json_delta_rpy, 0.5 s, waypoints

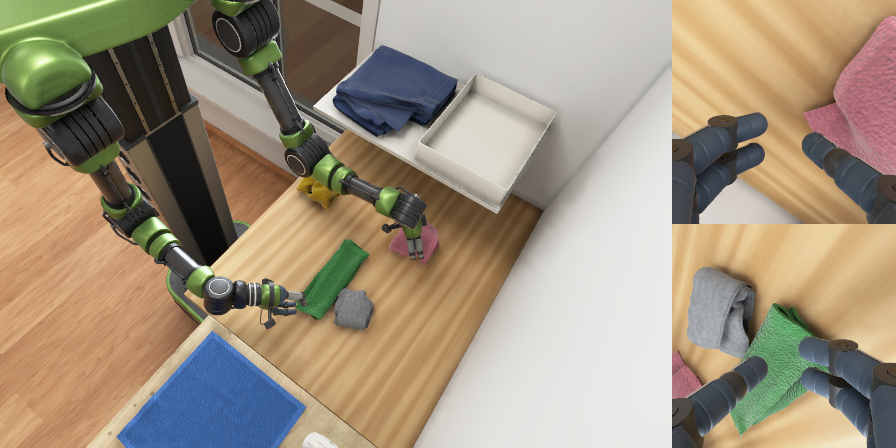R 498 -80 88, 41 45 -79, -53 -59 -61, 21, tips 0 -20 146, 12 18 146, -12 19 146. L 657 281 106, 40 -2 -92, -57 78 -27, 24, tips 0 21 145, 12 -20 146, -12 -20 147. Base. Camera 809 -376 1241, -30 43 -85, 77 64 5

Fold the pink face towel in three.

{"right": {"position": {"x": 0.1, "y": 0.0, "z": -0.1}, "thumb": {"thumb_x": 0.0, "thumb_y": -0.6, "thumb_z": 0.2}, "index": {"index_x": 0.0, "index_y": -0.1, "index_z": 0.0}, "middle": {"middle_x": 0.0, "middle_y": 0.1, "middle_z": 0.0}}, "left": {"position": {"x": 18.4, "y": 28.7, "z": -13.2}, "rotation": {"roll": 3.4, "pitch": 15.7, "yaw": -32.7}, "index": {"index_x": 0.0, "index_y": -0.4, "index_z": 0.5}, "middle": {"middle_x": 0.0, "middle_y": 0.0, "middle_z": 0.1}}, "base": {"forward": 0.2, "left": 0.0, "turn_left": 0.0}}
